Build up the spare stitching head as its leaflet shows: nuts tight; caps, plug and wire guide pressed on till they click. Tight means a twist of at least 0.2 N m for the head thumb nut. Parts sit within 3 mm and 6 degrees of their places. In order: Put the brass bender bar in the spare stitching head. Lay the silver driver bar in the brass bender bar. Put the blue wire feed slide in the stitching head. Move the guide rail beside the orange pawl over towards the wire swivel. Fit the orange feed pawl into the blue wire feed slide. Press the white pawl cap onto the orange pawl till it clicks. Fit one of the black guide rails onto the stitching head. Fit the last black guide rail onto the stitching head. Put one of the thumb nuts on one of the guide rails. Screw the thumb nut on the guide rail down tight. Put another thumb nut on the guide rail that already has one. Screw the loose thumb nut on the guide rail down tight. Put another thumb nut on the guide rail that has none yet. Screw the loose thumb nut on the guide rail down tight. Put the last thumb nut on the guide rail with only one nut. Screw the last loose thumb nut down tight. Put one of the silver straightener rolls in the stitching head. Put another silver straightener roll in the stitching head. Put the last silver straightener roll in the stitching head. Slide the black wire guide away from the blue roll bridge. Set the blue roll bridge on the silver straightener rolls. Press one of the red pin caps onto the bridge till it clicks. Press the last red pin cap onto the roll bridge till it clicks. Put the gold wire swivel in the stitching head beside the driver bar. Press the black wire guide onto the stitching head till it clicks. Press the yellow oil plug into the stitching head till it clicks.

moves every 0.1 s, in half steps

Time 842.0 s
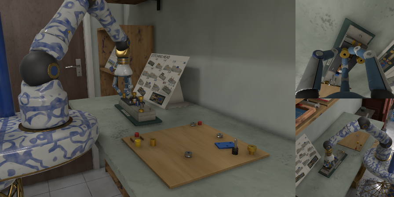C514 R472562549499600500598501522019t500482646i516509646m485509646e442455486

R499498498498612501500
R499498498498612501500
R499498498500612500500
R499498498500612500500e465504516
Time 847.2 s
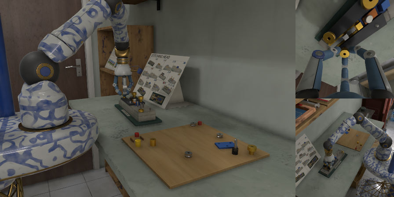C514 R472561549499600500419499442023t500480647i517510647m484510647e467461476

R500498500501612502500t500518492i480489488m518488489
R499498498498612501500m518488489
R499498498498612501500i482490489
R499498498500614500500m518488489
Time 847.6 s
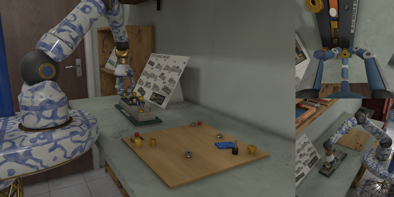C514 R472562549499600500402499521019t500483647i515509646m484510646e461458478

R500498500501614502500
R500498500500612503500
R500498500498612501500
R500498500500612500500
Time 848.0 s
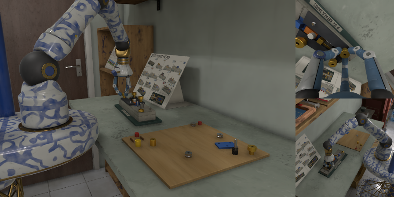C514 R472562549499600500450499586019t500483647i515509646m485510646e455456480

R499498498500614500500
R499498498500614503500
R500498500500612503500
R500498500500612500500
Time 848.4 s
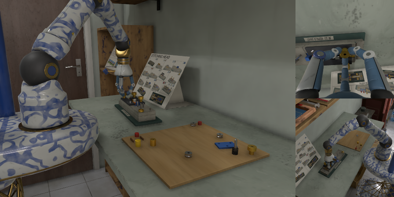C514 R472562549498600500530500595019t500483647i515509646m485510646e449455483

R499498498500612500500m517487489
R499498498498612501500
R502498499498612501500
R500498497500612500500
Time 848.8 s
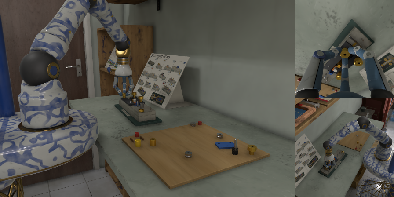C514 R472562549498600500591501542019t500483647i515509646m485510646e444455485

R499498498500614500500
R499498498498614501500
R500498497498612501500
R500498497500612500500
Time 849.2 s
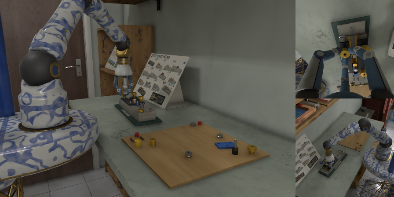C514 R472562549498600500592502461019t500483647i516509646m485510646e438455488

R500498497500612500500
R500498497498614501500m516486489
R500498497498606501500
R500498497498566501500
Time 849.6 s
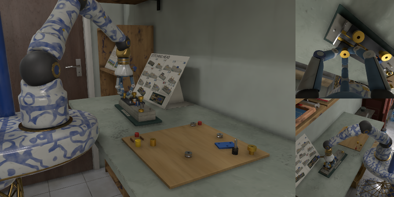C514 R472562549498600501535501406019t500483647i516509646m485509646e433457490

R499498498500524500500
R499498498499504498500
hold
hold
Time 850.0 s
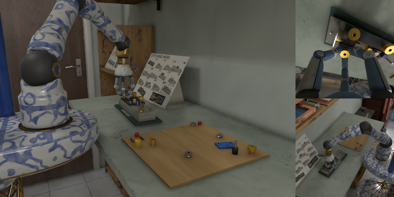C514 R472562549499600501524501403019t500483647i516509646m485509646e432457491

R500498497500496500500t500512495i486493493m513489492
R500496497500492500500t500504498i495497498m504496498
R499496498500488500500t500499500i501500500m500501500
R499498498500480500500i501501500m499501500
